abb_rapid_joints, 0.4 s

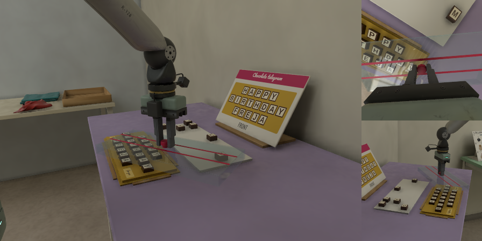R joints -17 28 4 103 -3 49 -12, 515 178 89, 0 0 -100, 57 -82 0, 25. Torso joints 513. Camera 325 -421 322, 35 90 -27, 93 -38 -4
MoveAbsJ [-17.1,28.0,4.4,103.4,-2.7,48.7,-12.3], vmax, fine, tool0;
g_MoveTo 24.6;
Set_torso [513.2];

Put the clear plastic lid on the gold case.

MoveAbsJ [-32.0,31.1,0.8,99.2,-0.3,49.5,19.5], vmax, fine, tool0;
g_MoveTo 0.0;
